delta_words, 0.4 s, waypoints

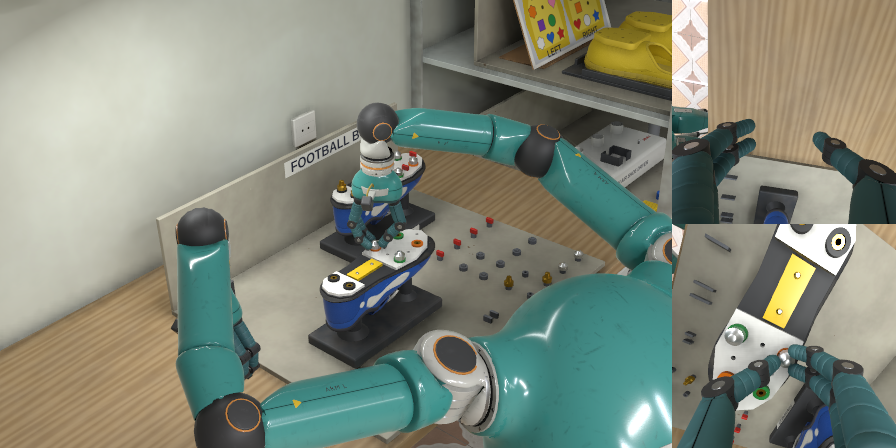R 28 905 1492, -4 100 1, -97 -4 23, 7, tips 0 -12 144, 12 13 146, -12 11 146. L -219 899 1137, 1 100 1, -82 0 58, 62, tips 0 40 145, 12 -39 146, -12 -39 147. Base. Camera 1076, -3 50 86, 100 5 0

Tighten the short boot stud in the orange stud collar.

R right 1 cw 24 close 7t500516492i500486494m500488495 L right 0 open 1t500500500i500500500m500500500 B500500500
